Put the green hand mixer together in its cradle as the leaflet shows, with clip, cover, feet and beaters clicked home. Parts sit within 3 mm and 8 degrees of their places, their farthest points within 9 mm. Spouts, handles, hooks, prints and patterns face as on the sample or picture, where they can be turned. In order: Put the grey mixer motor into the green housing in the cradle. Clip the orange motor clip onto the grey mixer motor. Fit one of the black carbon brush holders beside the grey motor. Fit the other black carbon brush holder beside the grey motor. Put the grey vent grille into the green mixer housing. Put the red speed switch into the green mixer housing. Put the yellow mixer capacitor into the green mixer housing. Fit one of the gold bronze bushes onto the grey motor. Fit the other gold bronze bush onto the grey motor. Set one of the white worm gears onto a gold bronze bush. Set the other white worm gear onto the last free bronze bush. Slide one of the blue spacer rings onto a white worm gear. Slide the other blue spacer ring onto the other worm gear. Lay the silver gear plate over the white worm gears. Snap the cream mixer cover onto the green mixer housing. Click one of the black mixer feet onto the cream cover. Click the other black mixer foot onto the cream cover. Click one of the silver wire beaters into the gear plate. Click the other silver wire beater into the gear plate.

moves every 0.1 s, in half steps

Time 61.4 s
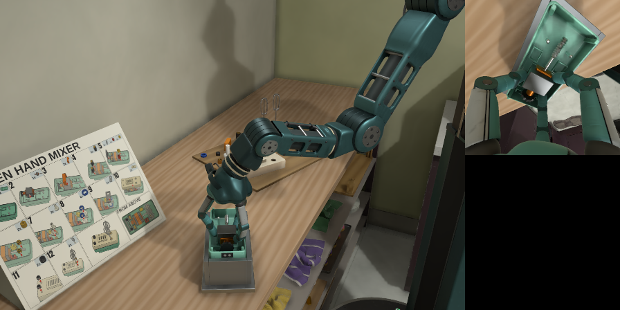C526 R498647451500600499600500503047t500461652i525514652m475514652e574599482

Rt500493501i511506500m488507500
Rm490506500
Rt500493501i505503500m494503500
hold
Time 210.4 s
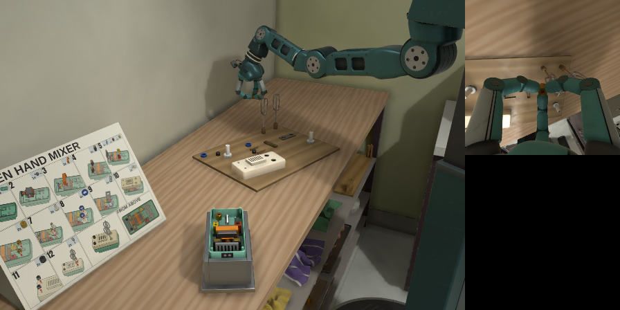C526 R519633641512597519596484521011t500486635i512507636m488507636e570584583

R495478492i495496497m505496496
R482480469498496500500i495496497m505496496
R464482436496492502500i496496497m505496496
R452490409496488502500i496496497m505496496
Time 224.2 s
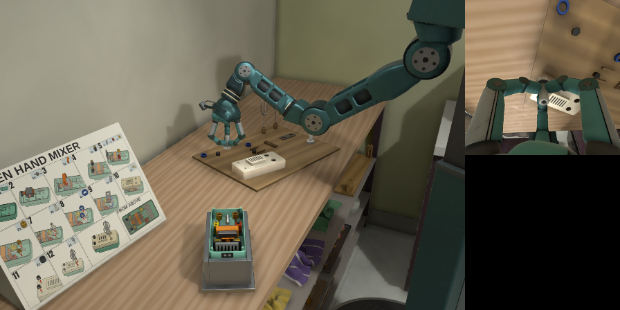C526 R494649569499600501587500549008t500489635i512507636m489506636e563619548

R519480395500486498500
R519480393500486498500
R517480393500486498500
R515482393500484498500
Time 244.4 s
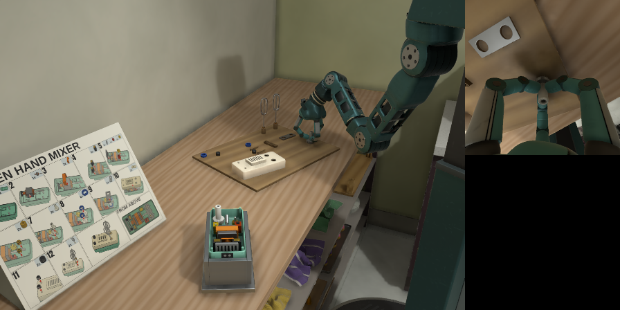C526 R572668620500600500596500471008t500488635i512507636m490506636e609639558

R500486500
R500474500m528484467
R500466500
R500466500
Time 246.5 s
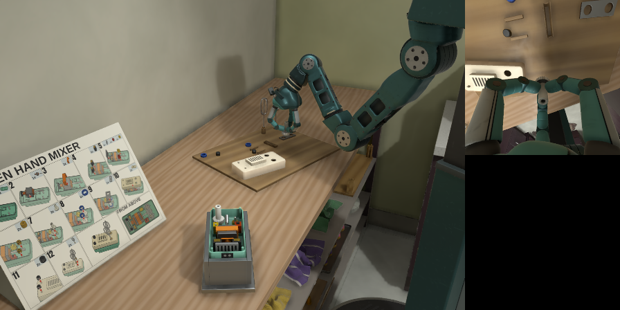C526 R545647593500600501600500504008t500488636i512507636m490506636e593635556

R426484417500470500500
R426486417500470500500
R428486416498470500500
R428486416498470500500
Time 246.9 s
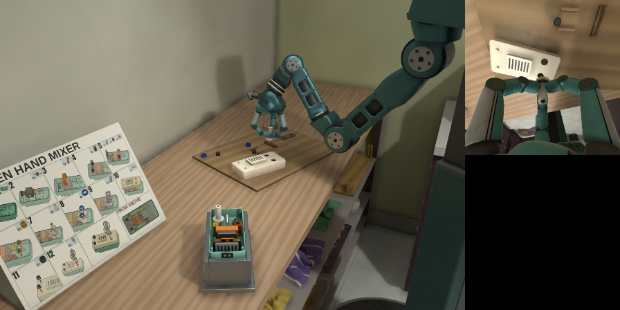C526 R528643573501600501596499529008t500488636i512507636m490506636e583633550

R432488414498472500500
R438488408500472502500
R446490403500472502500
R450490401500470502500
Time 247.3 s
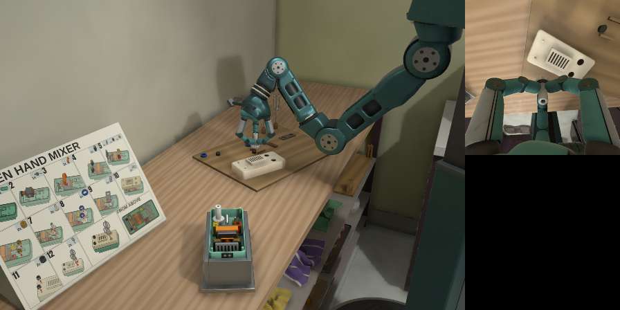C526 R516641554500600501588499548008t500488636i512507636m490506636e574630543

R457490399498470500500
R463492396498472500500
R469494394500472500500
R473494392500472500500
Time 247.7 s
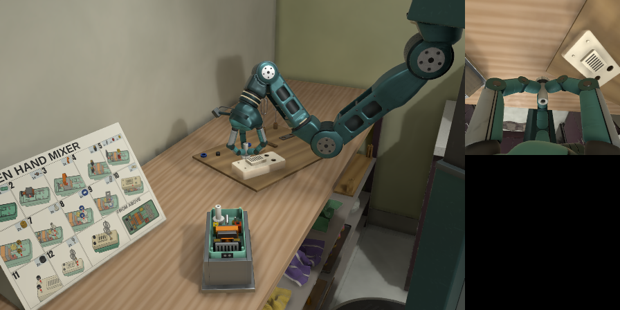C526 R508640532500600501576499565008t500488636i512507636m490506636e568628533

R477494391500472500500
R479494391498472500500
R479496391498474500500
R479498391498474500500
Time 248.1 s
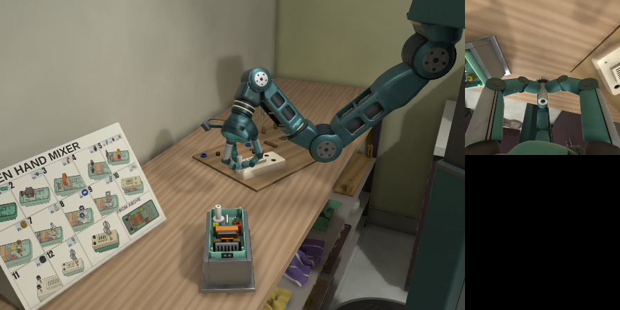C526 R503639509501600501562499579008t500488636i512507636m490506636e563626522

R481498391500474500500
R483498391500474502500
R489500390498474502500
R493502390498474500500
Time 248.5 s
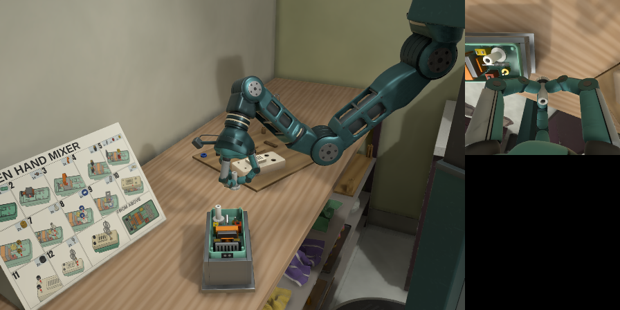C526 R500639486500600501546499589008t500488636i512507636m490506636e560622510

R499502390500476500500
R501504396500478500500
R503512428500484500500
R502520468
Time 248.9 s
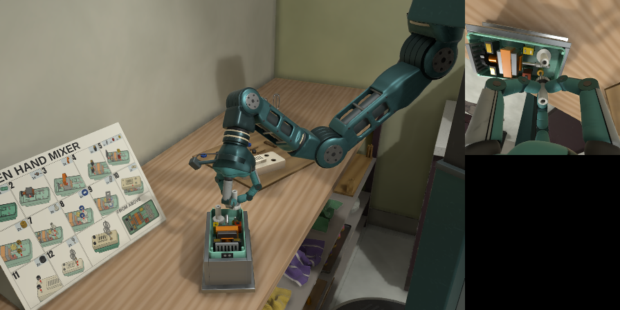C526 R501641468500600502533498594008t500488636i512507636m490506636e559618500

R502522494498498502500
R502518500
R500510502
R500504500
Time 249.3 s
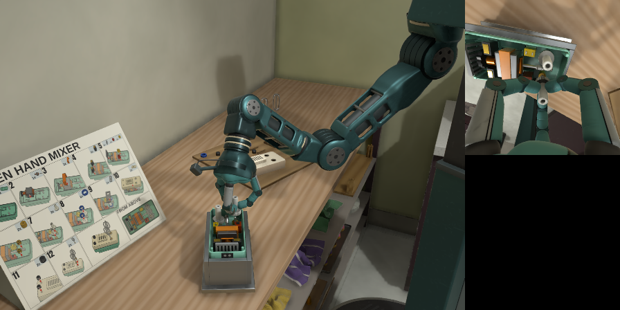C526 R501644467499600501533499595008t500488636i512507636m490506636e561620500

hold
hold
R500506500
R500514500
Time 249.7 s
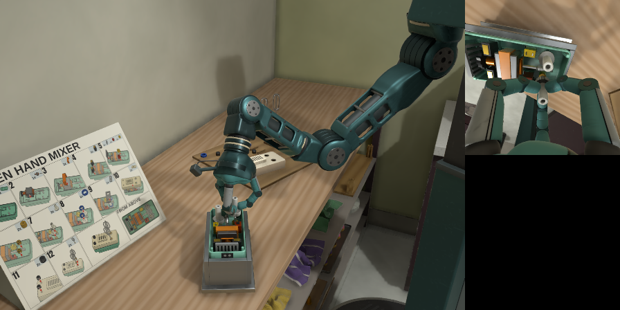C526 R501644467499600501533499595008t500488636i512507636m490506636e561620500

R502520500
R502520500
R500518500
R498516500
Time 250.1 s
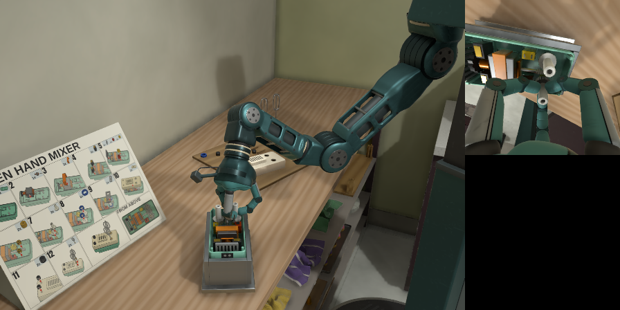C526 R501649467499600501533499595008t500488636i512507636m490506636e562622500

R500510500
hold
Rt500521481i472483466m528484466
R500500500
Rt500517486i477486476m524487475
Rt500506496i491494493m510495493
Rt500499500i500500501m500500501
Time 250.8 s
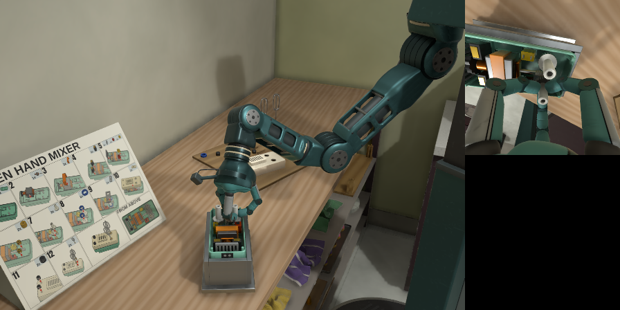C526 R501650467499600501533499595008t500488636i512507636m490506636e563622500

Rt500498500i501501500m499501500
Rt500498500i502501500m498501500
Rt500498499i502501499m498501499
Rt500497500i502501500m497501500
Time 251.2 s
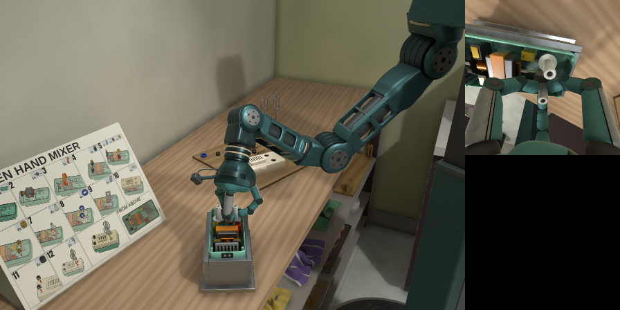C526 R501650467499600501533499595013t500485635i514508636m488507636e563622500

Rt500498500i502501500m498501500
Ri501500500m498501500
hold
Rt500499501
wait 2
R500490500
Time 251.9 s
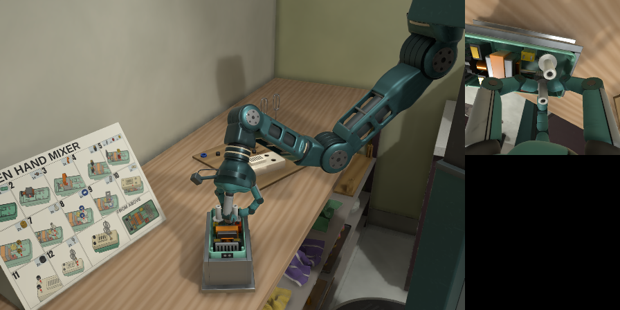C526 R501650467500600501533499595018t500483637i515509636m485508636e563622500

R500478500
R498468502
R493462508500504500500
R472458534500514500500
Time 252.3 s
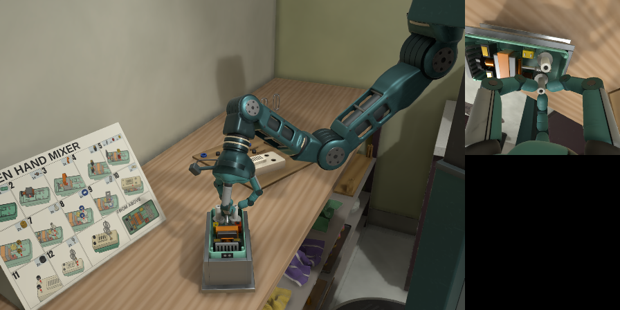C526 R499643468499600501534499594018t500483637i515509636m485508636e561620500

R454456561500524500500t500497500i502501500m497502500
R443456578500530500500t500493500i507504500m493504500
R441458584500532500500t500493500
R444460588500532500500
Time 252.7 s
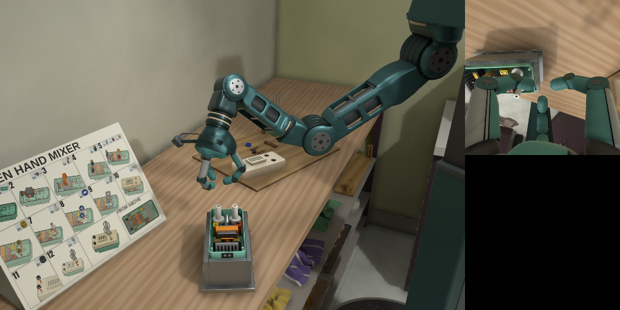C526 R488634485500600501554499584031t500476637i521512636m480512636e553613506

R450462591500532502500i502501500
R452466593500532502500
R456470597500532502500
R458472599500532502500
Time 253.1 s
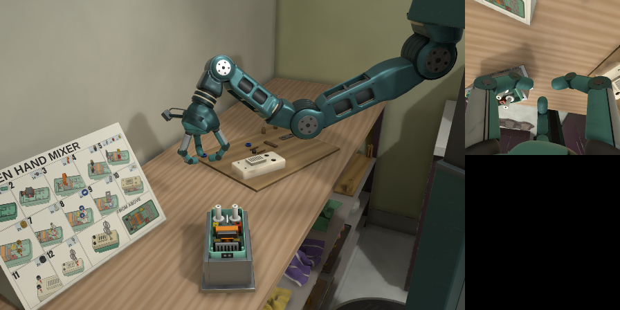C526 R478627504500600501572500570033t500475637i522512636m479512636e548605516

R462474601500532502500
R467476602500532502500
R471478604500532502500
R477482606500532502500
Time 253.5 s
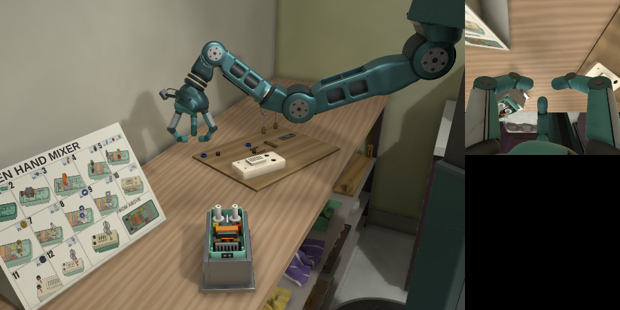C526 R471622526499600501586501551033t500475637i522512636m479512636e544598526

R479484608500530502500
R483486609500530502500
R487486609500530500500
R491490609500530500500
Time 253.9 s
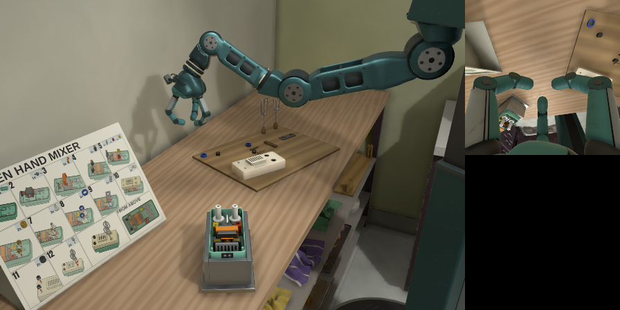C526 R468620548499600500595501531033t500475637i522512636m479512636e543591538

R495492609500532502500
R499494608500532502500
R503496610500530502500
R507500610500528502500
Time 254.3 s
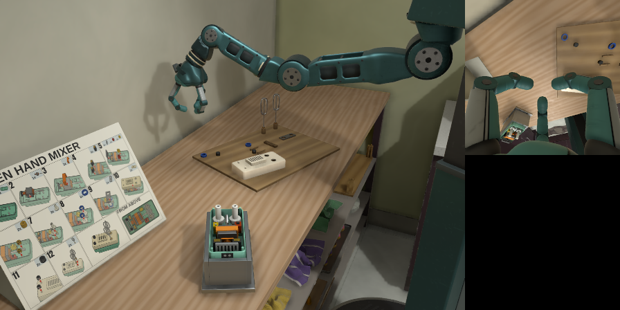C526 R468619568498600500599502512033t500475637i522512636m479512636e544583548

R513504609500528502500
R519506607500530502500
R522508599500528500500
R516514565500518500500
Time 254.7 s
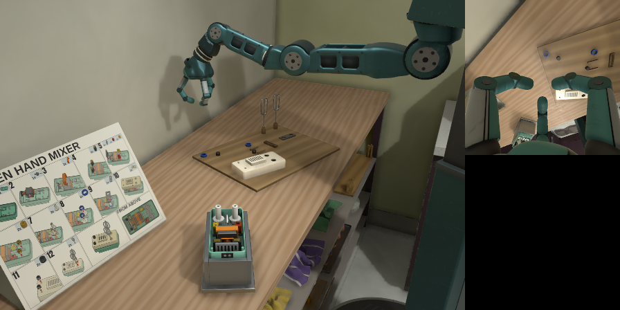C526 R472620592498600500599502489033t500475637i522512636m479512636e547574558

R508518528
R500522504
R498518500
R500512500
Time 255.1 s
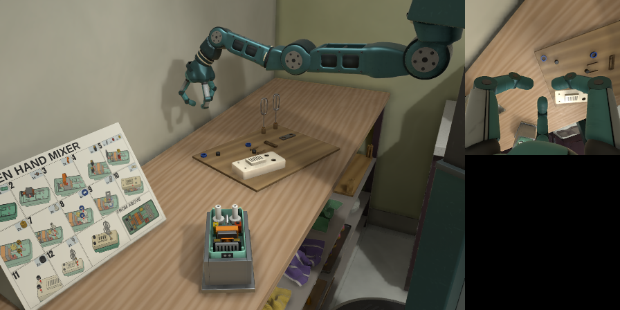C526 R472624594498600500599502488033t500475637i522512636m479512636e548574560

hold
hold
hold
R500500498
R500506498
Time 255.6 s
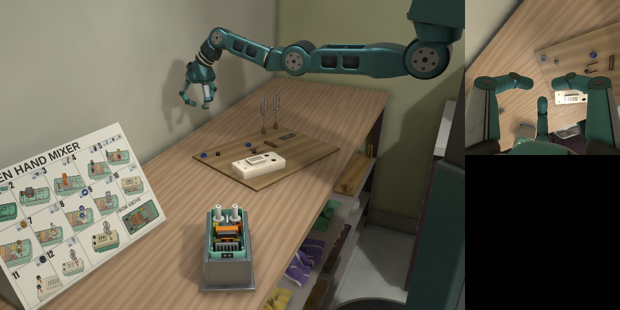C526 R472624594498600500599502488033t500475637i522512636m479512636e548575560

R500518500e500522498
R500532500e500536498
R500544500e500546500
R498550500e500548498
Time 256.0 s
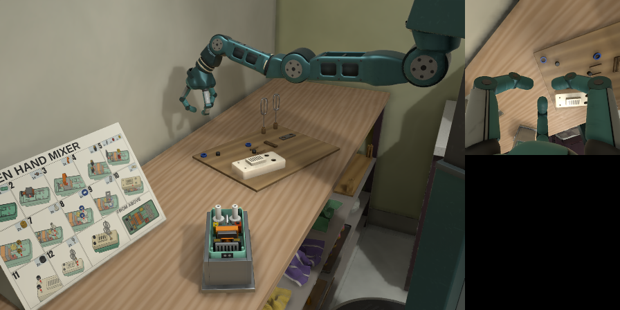C526 R472630594498600500599502488033t500475637i522512636m479512636e548582560

R500560500e500554498
R500558500e500554498
R500550500e500550500
R500546500e500548500
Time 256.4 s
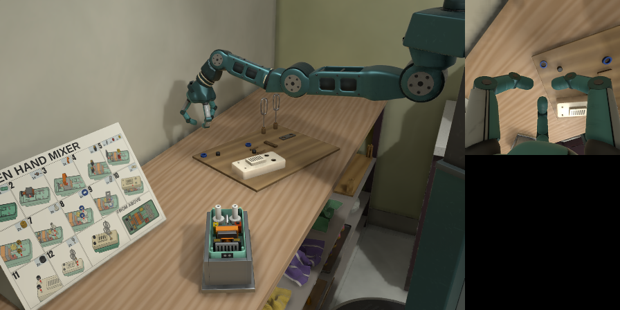C526 R472642594498600500599502488033t500475637i522512636m479512636e548593560

R500544500e500548500
R500546500e500548500
R500548500e500548500
R500546500e500548500
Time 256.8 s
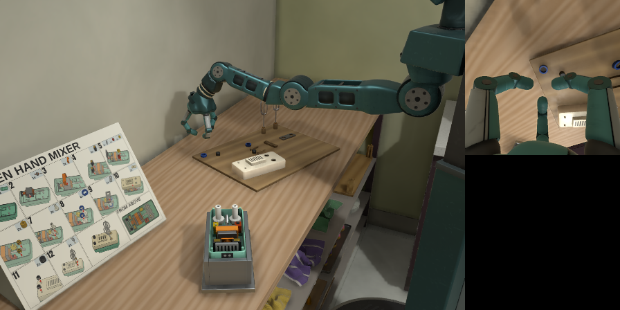C526 R472652594498600500599502488033t500475637i522512636m479512636e548602560

R500546502e500548500
R500546502e500548500
R500544500e500546500
R500532500e500542500
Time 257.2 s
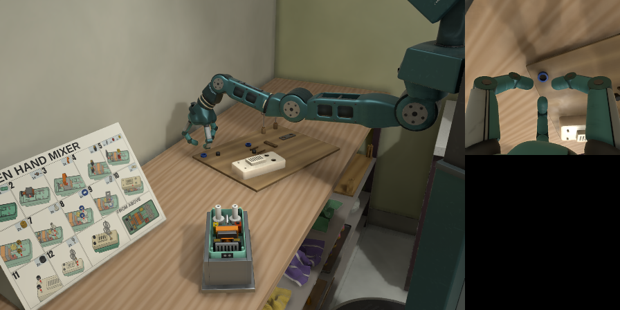C526 R472662594498600500599502488033t500475637i522512636m479512636e549612560

R500518500
hold
hold
hold
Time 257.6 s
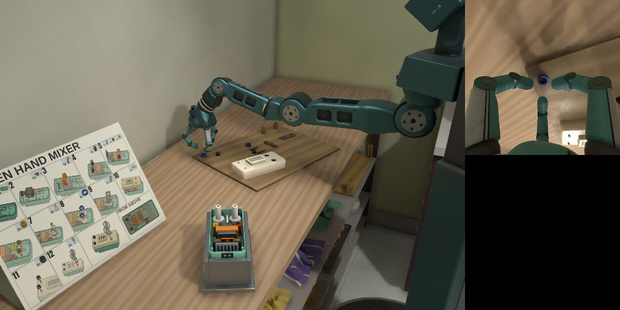C526 R472664594498600500599502488033t500475637i522512636m479512636e548615560

hold
R500502500
R500504500
R500514500
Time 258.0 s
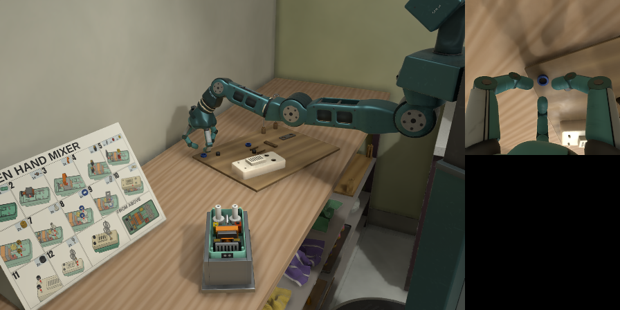C526 R472664594498600500599502488033t500475637i522512636m479512636e548615560

R500522498
R500530498
R500530500502502502500
R500528500
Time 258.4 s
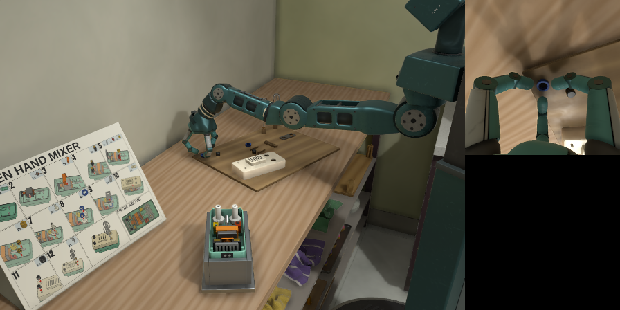C526 R472670594497600501599503488033t500475637i522512636m479512636e549619560

R500520500500500500500
R500510500
hold
hold
Rt500506500i497498501m503498501
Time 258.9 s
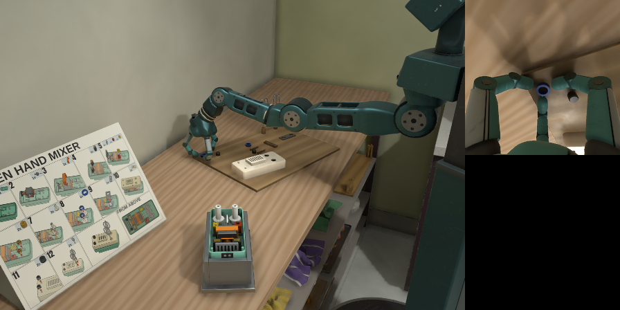C526 R472672594497600501599503488033t500475637i521512636m479512636e549619559

Ri496498501
Rm504498501
Rt500504500i496498500m504498500
Rt500503500i496497500m504498500
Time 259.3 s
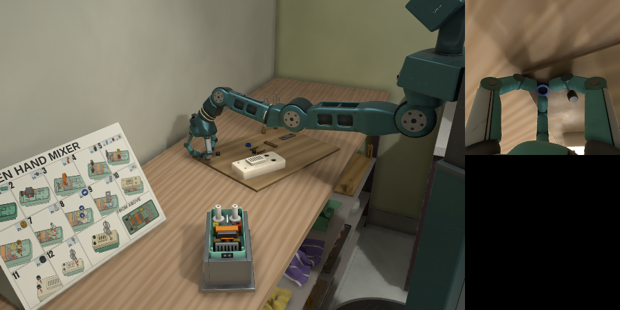C526 R472672594497600501599503488023t500481637i518510636m482510636e549619559

Rt500503500i496498500m504498500
Rt500499499i500500501m500500501
Rt500501498i498499498m502499498
Rt500502497i496498497m504498497
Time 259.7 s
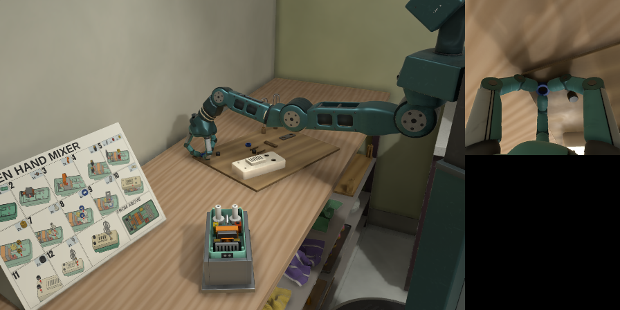C526 R472672594497600501599503488020t500482636i516509636m484509636e549619559

Rt500503498
R500500500
R500486500t500502500m503498499
R500472500
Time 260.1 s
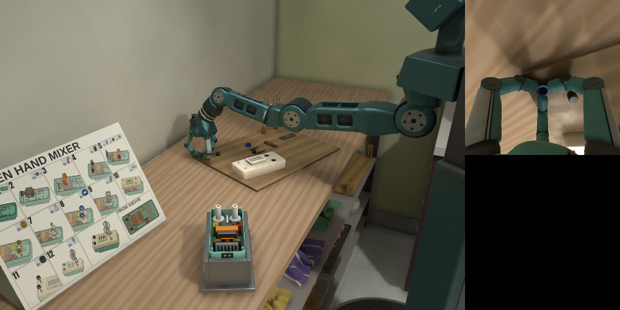C526 R472672594497600500599503488018t500483635i515509635m485509635e549619559

R500464500
R502470500t500502499
R500482500
hold
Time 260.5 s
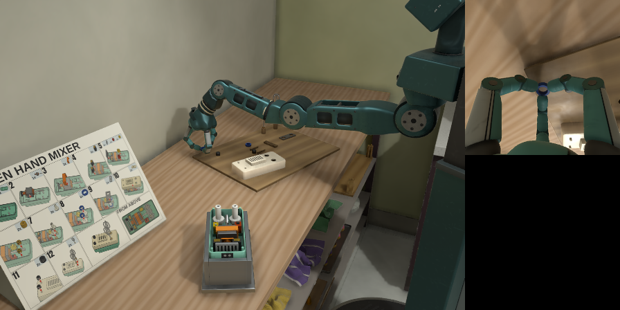C526 R472665594497600501599503488018t500483636i515509635m485509636e549617560

hold
hold
R500496500
R500486500e500488500
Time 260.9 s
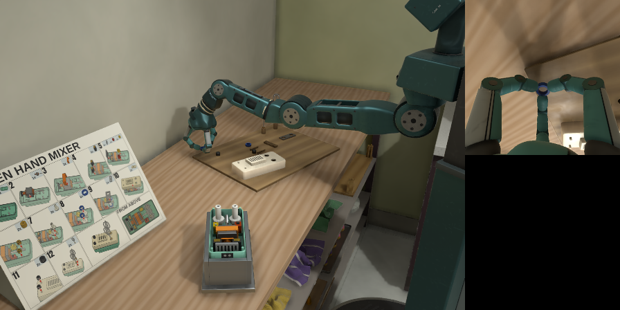C526 R472665594497600501599503488018t500483636i515509635m485509636e548617560

R500474500e500476500
R500464500e500468500
R502458500e500464500
R502454500e500458500
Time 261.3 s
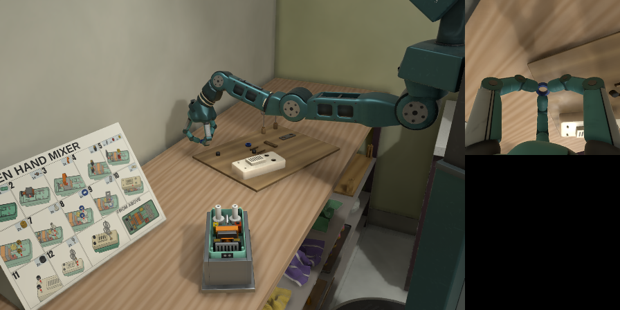C526 R472657594497600501599503488018t500483636i515509635m485509636e548611560

R500452502e500452500
R500460500e500460500
R500466500e500466500
R500466500e500466500
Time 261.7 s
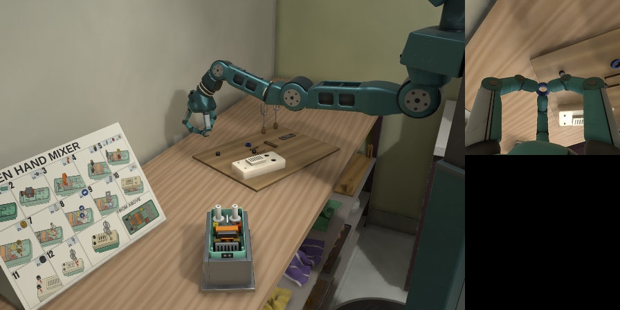C526 R472649594497600501599503488018t500483636i515509635m485509636e548602560

R500466500e500466500
R500466500i497497499m503497498e500466500
R500468500e502468498
R500464500e500466500
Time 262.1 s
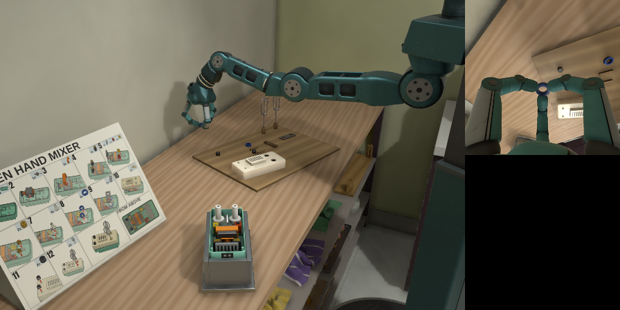C526 R472643594497600501599503488018t500483636i515509636m485509636e548595560

R500466500e502466500
R500466500e500464500
R500468500e500466500
R500470500e502468500
